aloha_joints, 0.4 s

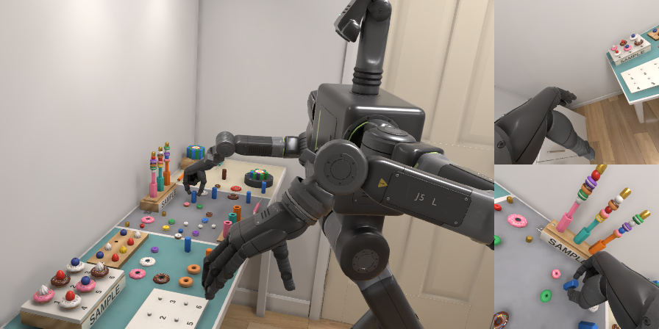R joints -15 51 12 100 36 -57 27, 380 -519 843, 0 0 -100, 93 -37 0, 11, tips 15 29 124, 15 65 125, 6 44 74, -10 40 66, -21 39 59. L joints 94 116 -79 133 87 -67 19, 276 439 1113, 0 0 -100, -100 0 0, 96, tips 15 12 123, 21 -106 124, 4 -106 125, -13 -107 122, -28 -104 102. Torso joints 367. Base. Camera 353 1010 1503, -10 -94 -33, -99 8 7
[1.649, 2.021, -1.383, 2.324, 1.518, -1.166, 0.337, 1.00, 0.015, 0.012, 0.123, 0.021, -0.106, 0.124, 0.004, -0.106, 0.125, -0.013, -0.107, 0.122, -0.028, -0.104, 0.102, -0.263, 0.887, 0.214, 1.751, 0.628, -0.993, 0.471, 0.11, 0.015, 0.029, 0.124, 0.015, 0.065, 0.125, 0.006, 0.044, 0.074, -0.010, 0.040, 0.066, -0.021, 0.039, 0.059, 0.367, 0.000, 0.000, 0.000]

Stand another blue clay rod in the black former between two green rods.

[1.648, 2.021, -1.383, 2.324, 1.518, -1.166, 0.337, 1.00, 0.015, 0.012, 0.123, 0.021, -0.106, 0.124, 0.004, -0.106, 0.125, -0.013, -0.107, 0.122, -0.028, -0.104, 0.102, -0.263, 0.888, 0.214, 1.751, 0.628, -0.993, 0.470, 0.02, 0.015, 0.035, 0.124, 0.016, 0.058, 0.125, 0.006, 0.044, 0.074, -0.010, 0.040, 0.066, -0.021, 0.039, 0.060, 0.367, 0.000, 0.000, 0.000]
